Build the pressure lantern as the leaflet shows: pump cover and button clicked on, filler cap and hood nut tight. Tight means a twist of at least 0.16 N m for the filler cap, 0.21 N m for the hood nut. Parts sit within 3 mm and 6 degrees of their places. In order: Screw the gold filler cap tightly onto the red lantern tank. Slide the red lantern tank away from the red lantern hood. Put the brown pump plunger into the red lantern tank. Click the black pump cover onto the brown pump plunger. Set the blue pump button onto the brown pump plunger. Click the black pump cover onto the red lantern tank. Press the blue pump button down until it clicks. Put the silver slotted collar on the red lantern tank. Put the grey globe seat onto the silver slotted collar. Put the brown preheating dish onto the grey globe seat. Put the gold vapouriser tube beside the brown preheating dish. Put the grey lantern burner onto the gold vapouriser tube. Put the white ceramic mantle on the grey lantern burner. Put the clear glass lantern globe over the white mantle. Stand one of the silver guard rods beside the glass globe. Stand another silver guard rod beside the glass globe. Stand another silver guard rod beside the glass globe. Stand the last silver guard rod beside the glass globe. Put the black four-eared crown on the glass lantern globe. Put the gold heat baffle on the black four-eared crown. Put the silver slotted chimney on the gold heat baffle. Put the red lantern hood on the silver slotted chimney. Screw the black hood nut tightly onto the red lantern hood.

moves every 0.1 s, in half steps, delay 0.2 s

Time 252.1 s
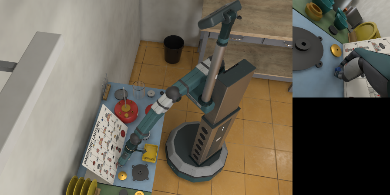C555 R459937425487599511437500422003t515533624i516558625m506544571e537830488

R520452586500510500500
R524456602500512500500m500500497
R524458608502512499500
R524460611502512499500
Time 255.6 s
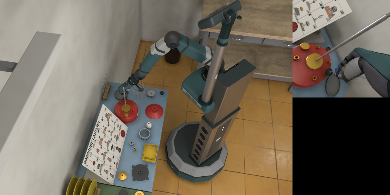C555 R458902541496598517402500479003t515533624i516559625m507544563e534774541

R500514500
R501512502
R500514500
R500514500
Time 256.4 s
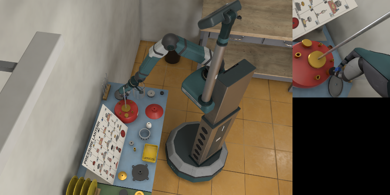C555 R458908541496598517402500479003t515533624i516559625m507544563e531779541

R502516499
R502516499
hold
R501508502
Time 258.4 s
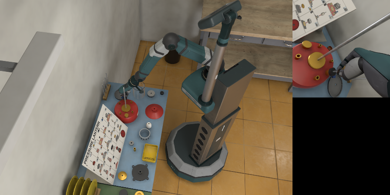C555 R458906541496598517402500478000t515541622i517550623m507545562e532777541

Rm500500497
Rm500500497
Ri502487494m500500497
Rt500498501i500503501m500500506
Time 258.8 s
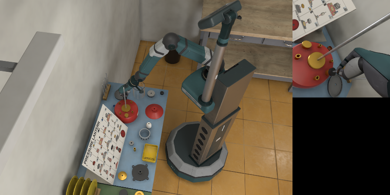C555 R458906541496598517402500479000t516542622i517550623m507544569e532777541

Rt501506498i501496498m500500504
Rt501513495i502489495m500500501
Rt501516494i502487494m500500497
R499492503t501512495i502490496
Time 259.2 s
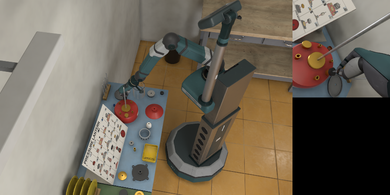C555 R458906541496598517402500479000t516541623i517551623m507544571e532777541

R501482502t499500499i500501500m500499501
R502462504497504499500t499488501i499512502m500500502
R506444504492512497500t498484502i498516502m499500505
R517424503485520496500t499487502m500500502
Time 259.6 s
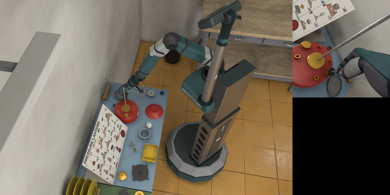C555 R458904541496598517402500479000t517542622i517550623m507544569e533776541

R529408499481526494500m500500502
R538398497479528493500m500500502
R544398490479528493500
R548400479479526490500
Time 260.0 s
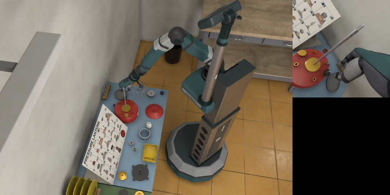C555 R462890541500600508400501491012t515528624i515566625m507543573e542765542

R550404466480524487500
R548408456482520486500
R543410447484518486500
R540418445486516485500
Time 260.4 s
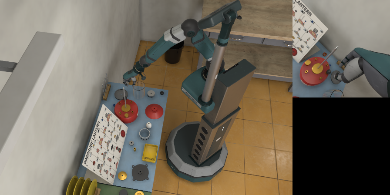C555 R471869536506600493401507509013t515527624i515566625m506543575e558752541

R535424449487514487500
R525440461490510489500
R516458474494506492500
R509478487
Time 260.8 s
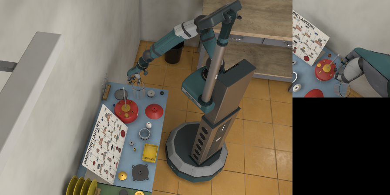C555 R480852526513597482403517519013t515527624i515566625m506543575e573745539

R504490494
hold
hold
hold
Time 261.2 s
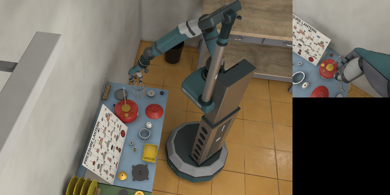C555 R482846523516596479405520522013t515527624i515566625m506543575e577743538

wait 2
B500500494
B500500483
B500500470
B500500459
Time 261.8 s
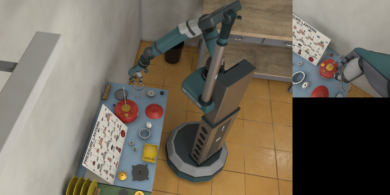C555 R482846524516596479405521522013t515527624i515566625m506543575e577743538

R501500502 B500500449
R501500502 B500500440
R501500502500502500500 B500500432
B500500425
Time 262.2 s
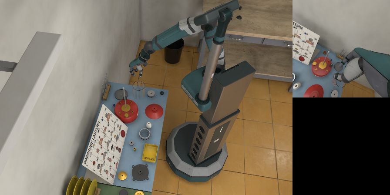C555 R482846540513596477408521534013t515527624i515566625m506543575e578743542

R501500502 B500500420
B500500417
B500500416
B500500416
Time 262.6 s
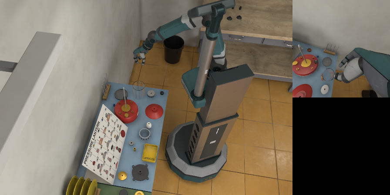C555 R488846568508596474418521553013t515527624i515566625m506543575e582743549

B500500418
B500500422
B500500428
B500500435
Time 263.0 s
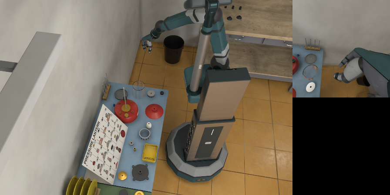C555 R501846596501596473433521571013t515527624i515566625m506543575e587743556

B500500443
B500500452
B500500463
R499498498 B500500474
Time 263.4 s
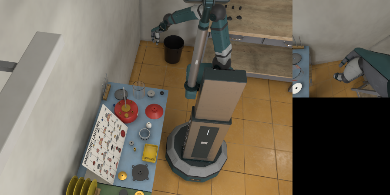C555 R514846615497596473446521582013t515527624i515566625m506543575e593743560

B500500487
R499500498500498500500 B505500496
B516500501
B532500501
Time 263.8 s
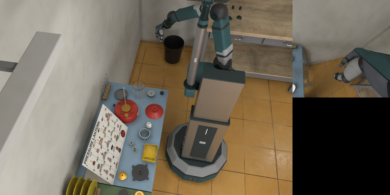C555 R520846620495596474452521585013t515527624i515566625m506543575e595743561

B547500501
B556500500
B559500501
B556500500
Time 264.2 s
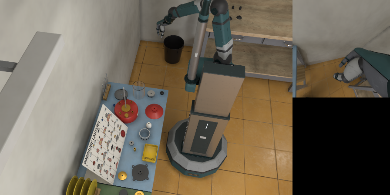C555 R523846634495596474451521585013t515527624i515566625m506543575e597743572

R498498496500500500500 B549500500
B537500500
B520500500
B507500502
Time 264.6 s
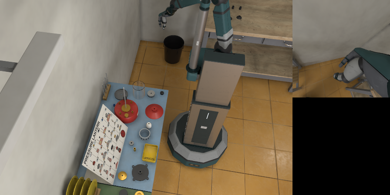C555 R527846656495596473451521585013t515527624i515566625m506543575e602743595

B503500507
B507500515
B513500523
B518501531
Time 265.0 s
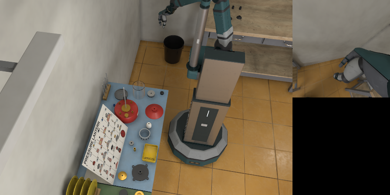C555 R526846657496596474450521584013t515527624i515566625m506543575e603743600

B522501538
R498500496 B525501544
B529501550
B533502557
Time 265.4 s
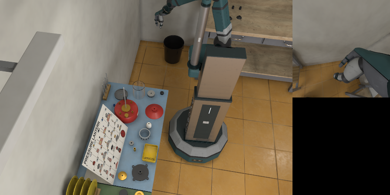C555 R519846656498596473443521579013t515527624i515566625m506543575e601743605

B536502564
B539503568
B542503572
B544503576
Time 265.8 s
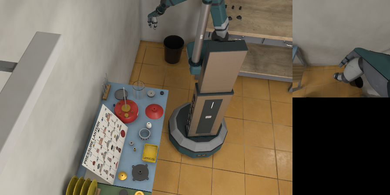C555 R507846652502596473430521568013t515527624i515566625m506543575e597743614

R500500500 B546503579
B548504584
R499500498 B550504587
B550504587
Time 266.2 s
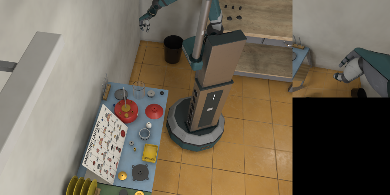C555 R493846643508596474417521551013t515527624i515566625m506543575e588743626

B551504588
B551505590
B551505589
B551505587
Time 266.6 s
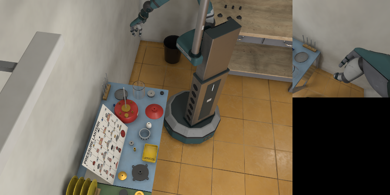C555 R479846630514596477407521529013t515527624i515566625m506543575e576743637

B550504583
B548504582
B546504580
B544504578
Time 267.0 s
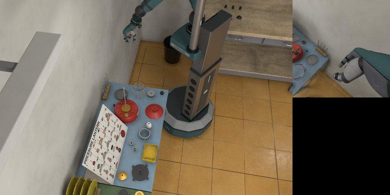C555 R469846614520596482402521505013t515527624i515566625m506543575e561743644

B542504572
B540503567
B537503561
B533503556
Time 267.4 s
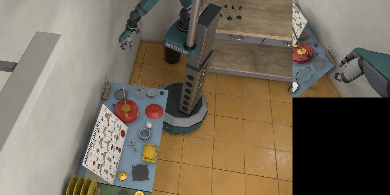C555 R464846597523596486404521483013t515527624i515566625m506543575e547743648

B529502551
B525502542
B521502536
R501500502 B518501530
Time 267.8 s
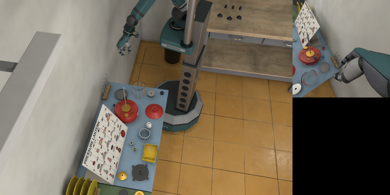C555 R463846585525596490408521468013t515527624i515566625m506543575e536743648

B514501522
R498498501 B509501515
R499498503 B504501509
hold
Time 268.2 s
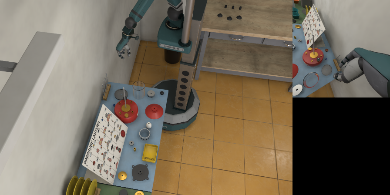C555 R462846579526596492410521461013t515527624i515566625m506543575e529743648

hold
R500500500
hold
hold
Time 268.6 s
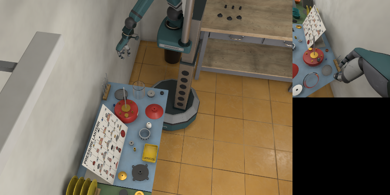C555 R462846579526596493411521460013t515527624i515566625m506543575e529743648

hold
hold
hold
B500500500
hold
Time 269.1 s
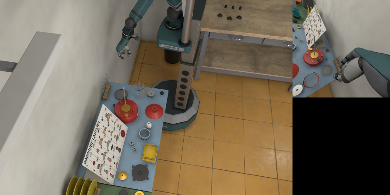C555 R462846578526596493411521460013t515527624i515566625m506543575e529743648

hold
R498510496498502501500
R494524492496506500500
R490550485491512500500
R485570478486516503500
R481590471481520503500
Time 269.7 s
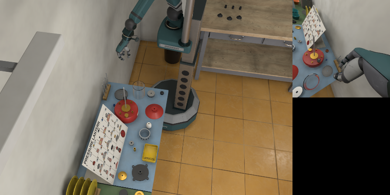C555 R462849577526596490410520462013t515527624i515566625m506543575e527744646

R478600469479522502500
R477606467475524503500
R475608468473524504500
R472606471473524504500
